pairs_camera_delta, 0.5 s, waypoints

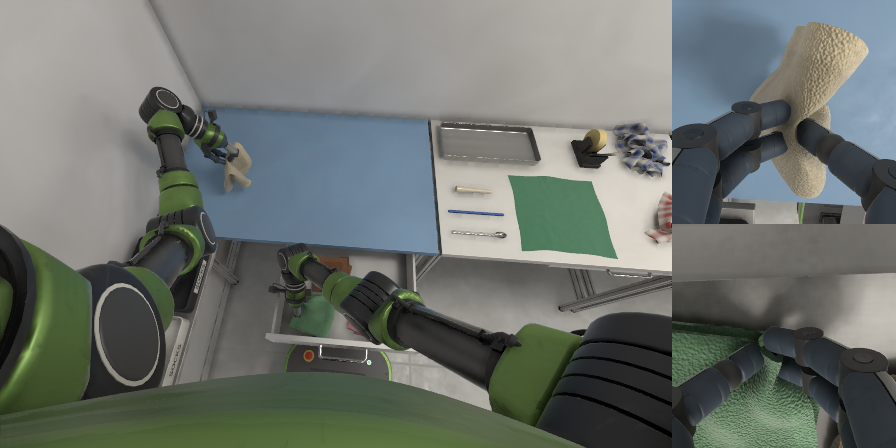R -119 260 993, 0 46 89, 3 -89 46, 2, tips 0 -21 143, 12 -4 143, -12 1 146. L -345 -205 913, 1 29 96, 100 8 -4, 1, tips 0 15 144, 12 -4 146, -12 -3 145. Base. Head 6 63. Camera 1692, 0 -45 -89

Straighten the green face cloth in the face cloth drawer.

R: position x=+9 y=-11 z=-29 rotation rx=+0.2 ry=+0.2 rz=+0.5 grip=-2 thumb thumb_x=+0 thumb_y=+27 thumb_z=-13 index index_x=+0 index_y=-16 index_z=-10 middle middle_x=+0 middle_y=-24 middle_z=-15 | L: position x=+1 y=+0 z=+0 grip=-1 thumb thumb_x=+0 thumb_y=-29 thumb_z=-16 index index_x=+0 index_y=+23 index_z=-13 middle middle_x=+0 middle_y=+22 middle_z=-12 | base forward=+1 left=+0 turn_left=+0.0 | head pan=+0.1 tilt=+0.0
